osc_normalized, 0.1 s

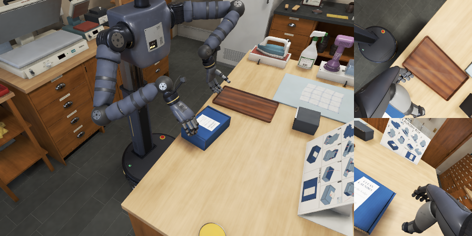R 482 -204 1053, 1 6 -100, 100 -3 1, 73, tips 15 3 125, 21 90 125, 4 91 126, -12 91 122, -27 92 108. L 435 201 1034, 87 5 -49, 49 -16 86, 83, tips 15 2 124, 21 -95 125, 4 -96 126, -13 -96 121, -28 -97 106. Base. Camera 931 -814 1799, -47 57 -68, 78 63 -1

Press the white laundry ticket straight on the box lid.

[-0.005, -0.005, 0.003, 0.000, 0.000, 0.000, -0.51, 0.000, 0.000, 0.000, 0.000, 0.000, 0.000, 0.000, 0.000, 0.000, 0.000, 0.000, 0.000, 0.000, 0.000, 0.000, 0.000, 0.000, 0.000, 0.000, 0.000, 0.000, -0.73, 0.000, 0.000, 0.000, 0.000, 0.000, 0.000, 0.000, 0.000, 0.000, 0.000, 0.000, 0.000, 0.000, 0.000, 0.000, 0.000, 0.000, 0.000]
